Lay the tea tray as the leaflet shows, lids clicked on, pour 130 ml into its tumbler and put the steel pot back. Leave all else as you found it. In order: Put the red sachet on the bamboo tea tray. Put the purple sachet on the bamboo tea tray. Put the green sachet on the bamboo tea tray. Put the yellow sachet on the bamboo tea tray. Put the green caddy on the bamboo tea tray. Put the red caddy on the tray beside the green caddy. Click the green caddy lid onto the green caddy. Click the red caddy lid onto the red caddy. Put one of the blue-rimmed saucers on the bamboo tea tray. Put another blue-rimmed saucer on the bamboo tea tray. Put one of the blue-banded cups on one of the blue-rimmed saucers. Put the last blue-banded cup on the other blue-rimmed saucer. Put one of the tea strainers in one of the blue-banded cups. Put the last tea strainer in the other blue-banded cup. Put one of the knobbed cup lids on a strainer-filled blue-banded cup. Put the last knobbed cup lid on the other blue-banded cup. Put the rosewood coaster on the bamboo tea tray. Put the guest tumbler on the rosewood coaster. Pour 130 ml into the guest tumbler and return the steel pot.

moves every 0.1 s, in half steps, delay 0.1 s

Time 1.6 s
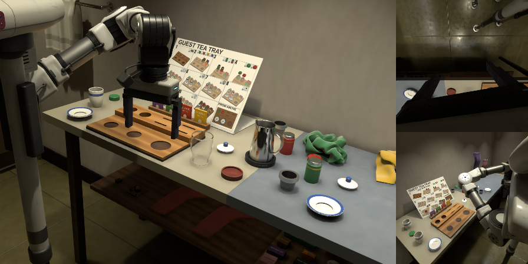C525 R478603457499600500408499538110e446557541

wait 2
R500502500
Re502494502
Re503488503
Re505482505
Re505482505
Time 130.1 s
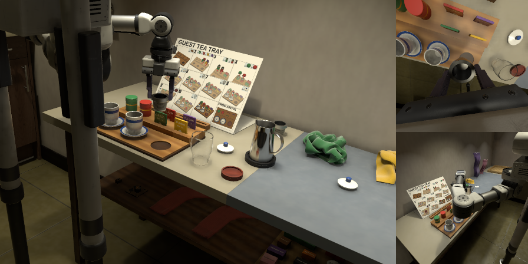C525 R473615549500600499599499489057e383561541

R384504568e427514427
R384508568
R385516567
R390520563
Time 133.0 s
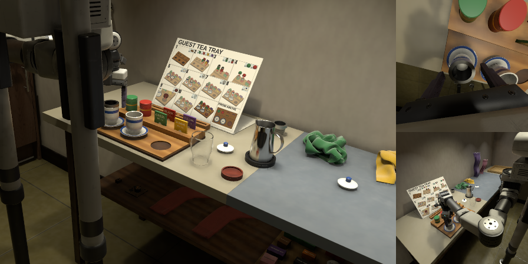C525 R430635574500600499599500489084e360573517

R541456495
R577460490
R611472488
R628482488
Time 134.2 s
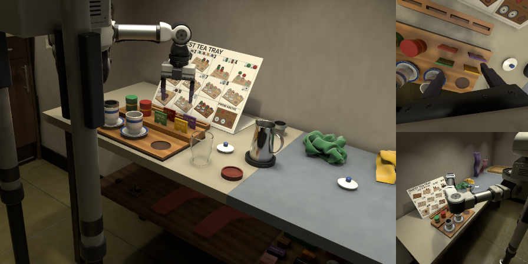C525 R492625570499600499599501489084e403567553

R638508508
R636508509
R635510512
R635512515
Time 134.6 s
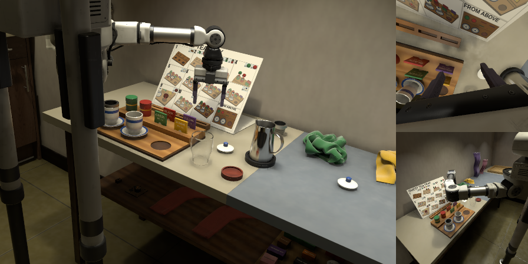C525 R519627571499600499599501489084e430567559

R636514519505504496500
R635516522512508496500
R635520528521516495500
R635522532530522493500
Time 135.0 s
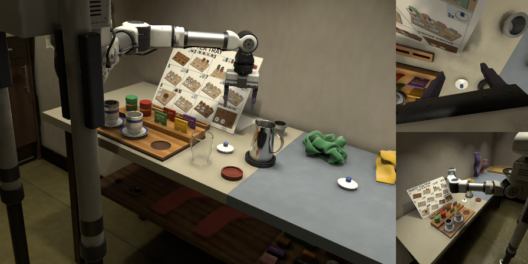C525 R546630574499600502599501487084e458568557

R633524536534524492500
R632528537536526491500
R614534533530522490500
R583540528523518491500
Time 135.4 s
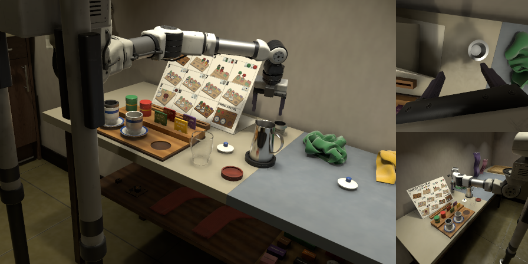C525 R573635581505597522596501472084e482569547

R547532520515510494500
R519516513
R504504505
hold
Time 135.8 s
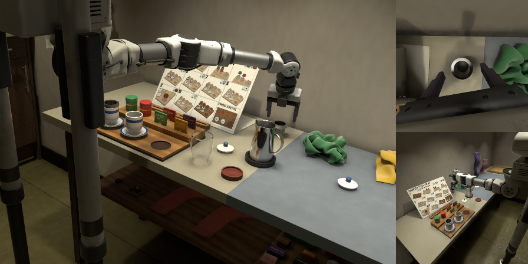C525 R585641584511594532593501464084e493573539

hold
hold
hold
R500500503
R500502503
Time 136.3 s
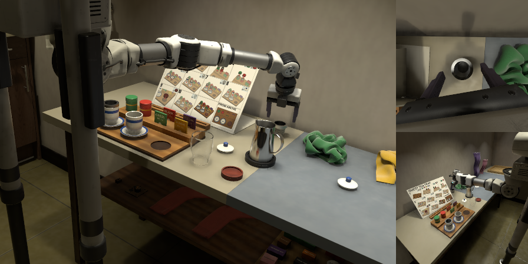C525 R585641584511594532593501464084e492573540

hold
hold
hold
R500516500
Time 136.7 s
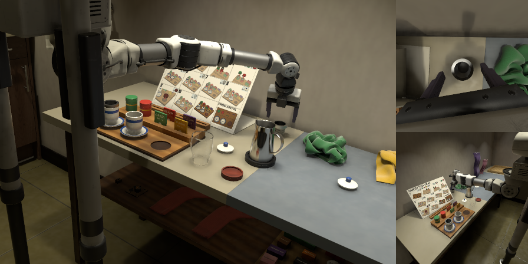C525 R585641585511594532593501464084e492573540

R498530501
R498538501
R500530500
R500518500
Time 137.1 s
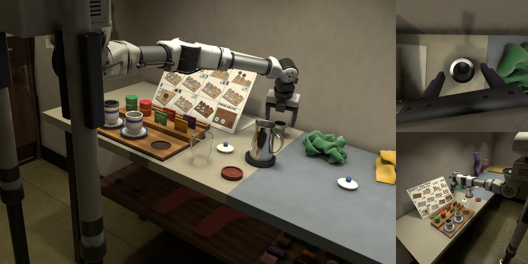C525 R585647585511594532593501464084e493575539

R500508500
hold
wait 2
R500498500500500500460
R500498500500500500460
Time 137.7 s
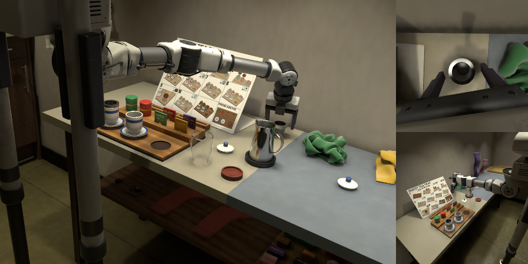C525 R585648585511594532593501464084e493577539

R500500500500500500460
R500500500500500500460
R500500500500500500460
R500500500500500500490
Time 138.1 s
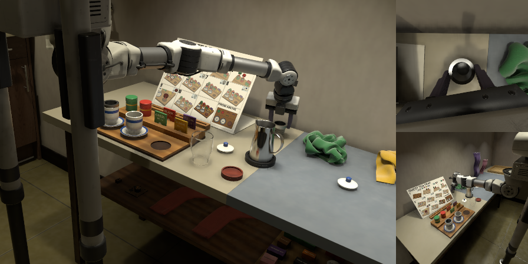C525 R585648585511594532593501464056e493576539

R490488497500498500490
R475468489500496500490
R445450479500490500500
R412444465500484500500e399468565
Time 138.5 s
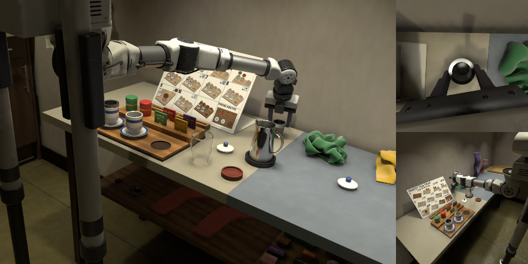C525 R583646584511594532594501465055e490575541

R386448457498480501500e383468564
R374454454498478501500
R368458453498478501500
R367464454498476501500
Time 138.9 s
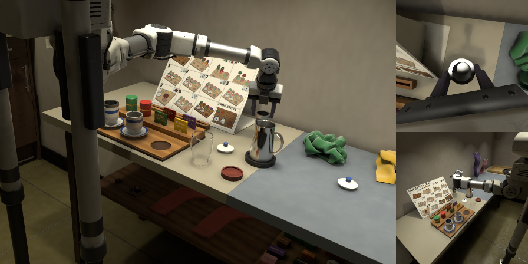C525 R563635576508594534597500477055e468568554

R366466460498476501500
R364470463497476502500
R362472465497476502500
R362472467498476501500
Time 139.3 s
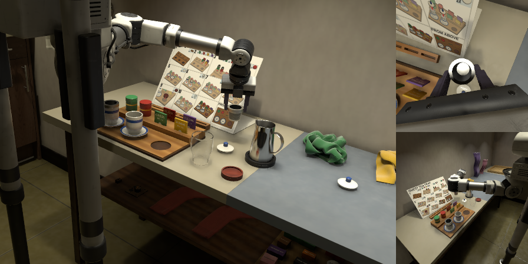C525 R536628567503594534600500493055e445562559

R360474471500476503500
R359478474500476503500
R359480477498476501500
R359482480498474501500
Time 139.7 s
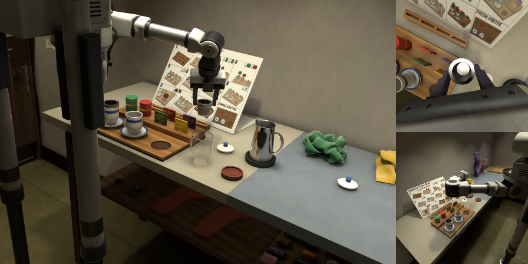C525 R509623561497594534600500509055e422558558

R357484484498474501500
R356486487498476501500
R357492491498476501500
R358500493498476501500
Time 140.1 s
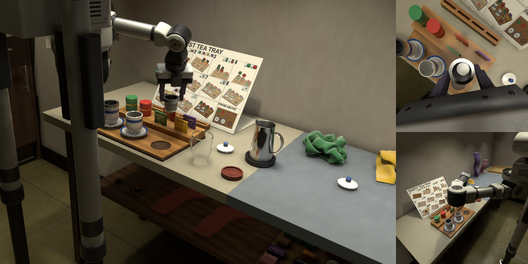C525 R480619558492594533597499525055e395555549

R378510496501478502500
R409522498501484502500
R446524500498492501500
R476516501498496501500
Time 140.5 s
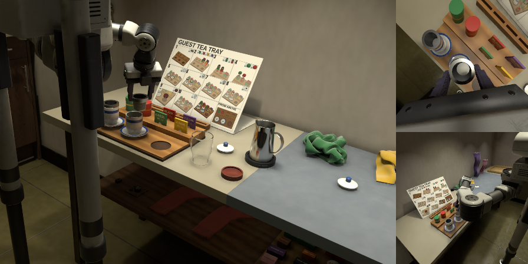C525 R456621557487594531592500539055e374555533

hold
hold
hold
R500510500
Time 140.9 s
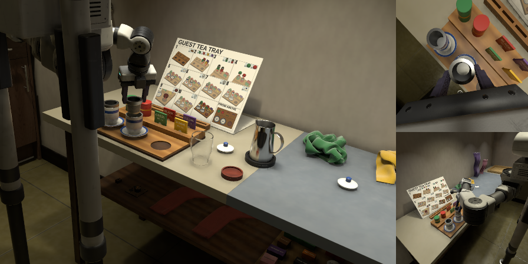C525 R453623557486594530591500540055e372556531

R500522500
R501528502
R501530502
R500530500
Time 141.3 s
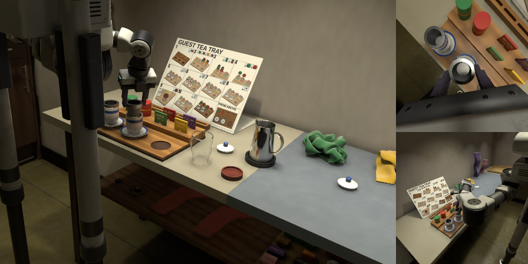C525 R453626557486594530591500541055e372558532

R500530497
R502530499
R500528500
R500518500
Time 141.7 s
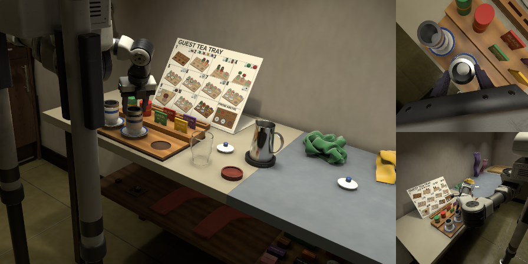C525 R453632557486594531591500540055e372561532

hold
hold
R500506500499500498521
hold
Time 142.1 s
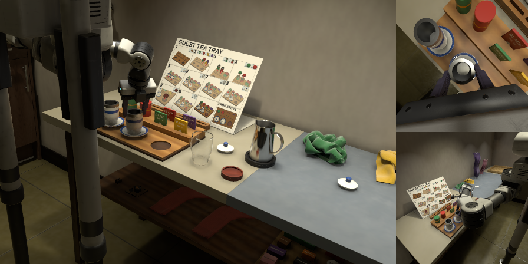C525 R453634557486594531591500540056e373562533

hold
hold
hold
hold
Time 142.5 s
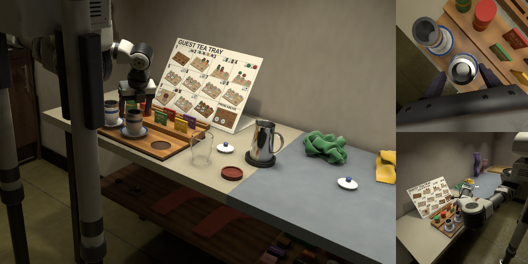C525 R453635557487594530591500540077e372563532

R502494499
R509474498
R525454497497502500500
R566456491493508498500
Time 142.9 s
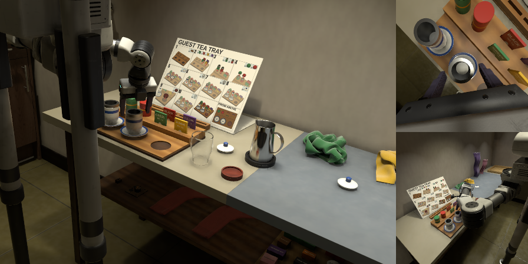C525 R454631557487594530591500540077e373562533

R607476486488512497500
R635498481484512495500
R643512479482512493500
R647520477482514493500
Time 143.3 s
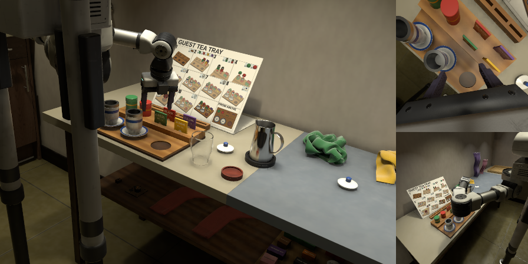C525 R476627554491597523594501534077e388561545

R647526477482514493500
R645532478482514493500
R642538477482514496500
R639542477482514496500
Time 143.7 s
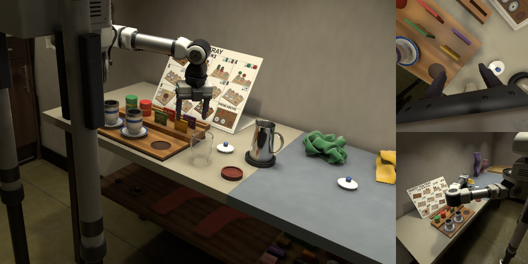C525 R505633549497599511597501524077e414568557

R633546479484514495500e619550507
R605548485486510495500
R575544490492506496500
R538528497496504498500
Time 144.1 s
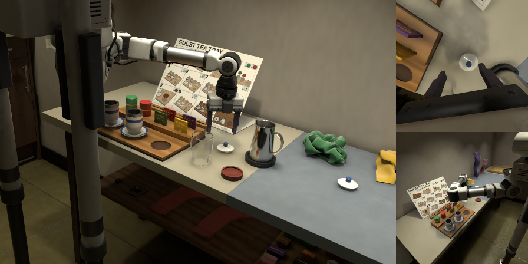C525 R529642545498600500599502516077e439576559

R513512501
hold
hold
hold
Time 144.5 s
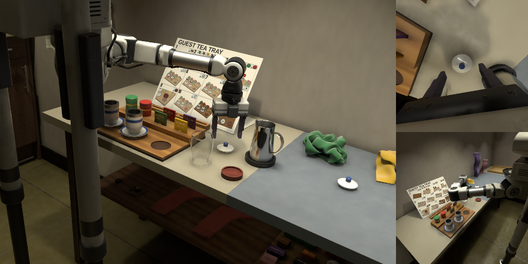C525 R532645544499600499599501515077e443579558

R500518500502500499466
R500534500
R500542500
R500536500
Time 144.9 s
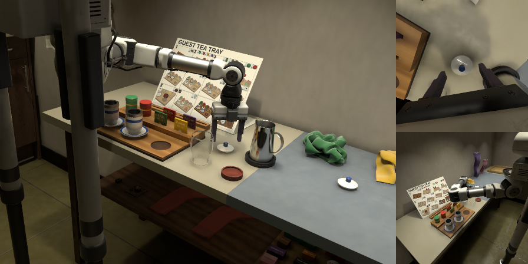C525 R532649544500600500599501515075e443580558

R500522500
hold
hold
hold
R500500500
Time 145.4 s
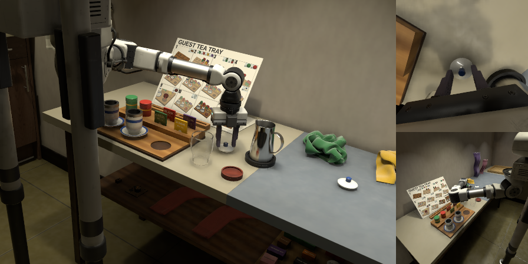C525 R532653544500600500599500515043e443582558

hold
hold
R500500500500500500460
R500500500500500500460
R500500500500500500460
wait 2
R500500500500500500472
hold
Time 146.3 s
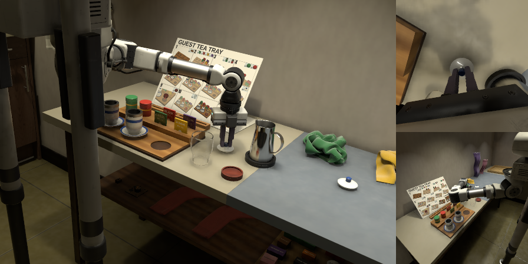C525 R532653544500600500599500515015e443582558

hold
R494482502
R486446505
R462416513
R430404519
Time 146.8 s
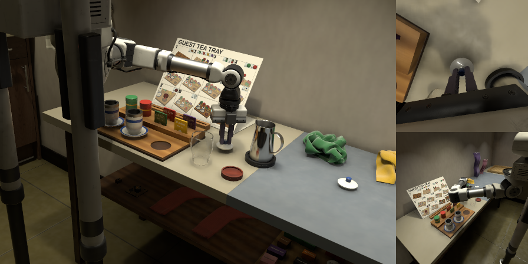C525 R531649545500600500599500515015e442580558

R399414527
R380428533
R371446538
R365456539e366482467
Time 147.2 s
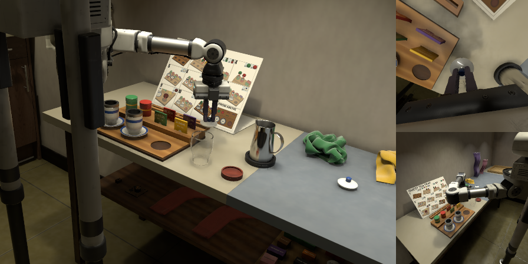C525 R513631550500600500599500515015e423571558

R362466539
R361474540
R358480540
R359484541
